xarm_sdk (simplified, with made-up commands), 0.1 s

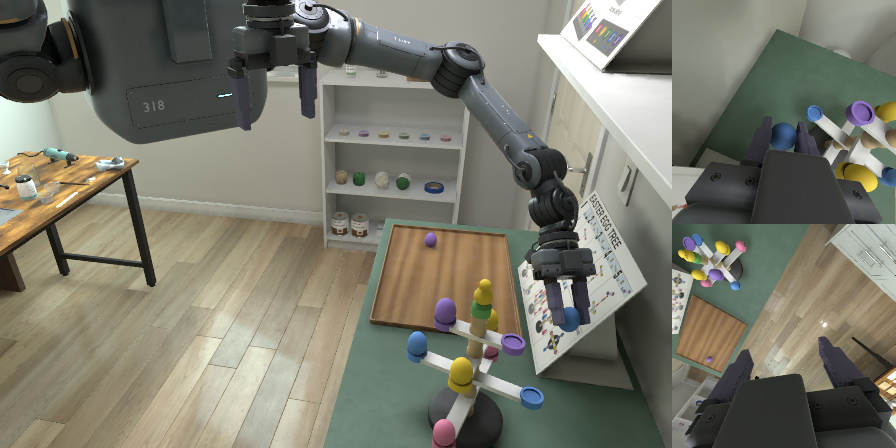R 316 55 601, 0 0 -100, 0 -100 0, 94. L 598 469 232, 62 -35 -70, -50 -87 0, 34. Base. Camera 990 -249 816, -75 45 -48, 52 85 -1
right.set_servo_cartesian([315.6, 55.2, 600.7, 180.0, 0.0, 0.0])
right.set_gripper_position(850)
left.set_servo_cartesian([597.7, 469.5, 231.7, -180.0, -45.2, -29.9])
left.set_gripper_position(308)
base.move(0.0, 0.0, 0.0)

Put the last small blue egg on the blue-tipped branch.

right.set_servo_cartesian([315.7, 55.1, 600.9, 180.0, 0.0, 0.0])
left.set_servo_cartesian([608.1, 452.7, 224.8, -179.9, -45.0, -38.5])
left.set_gripper_position(189)
base.move(0.0, -0.1, 0.0)
